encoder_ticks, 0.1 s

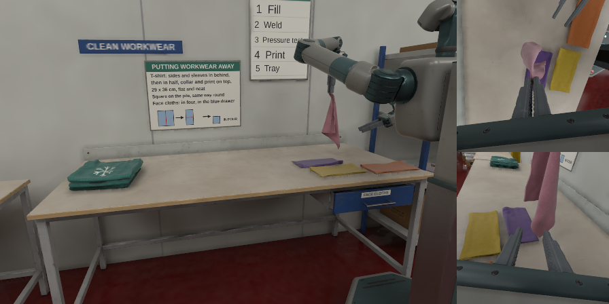R joints 64 57 -82 118 94 -22 -24, 582 -84 999, 31 85 -43, 94 -34 -1, 43. L joints 114 21 -94 79 111 -99 -12, 653 96 1225, 0 0 -100, -94 -33 0, 4. Torso joints 745. Base. Camera -856 1016 1285, 95 -19 -24, -20 -98 -2
2781,2693,1120,3390,3114,1799,1770,43,3342,2288,979,2946,3306,926,1910,4,745,0,0,2048

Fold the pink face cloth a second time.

2785,2667,1116,3418,2918,1803,1976,43,3346,2286,974,2942,3310,927,1978,5,745,0,0,2048
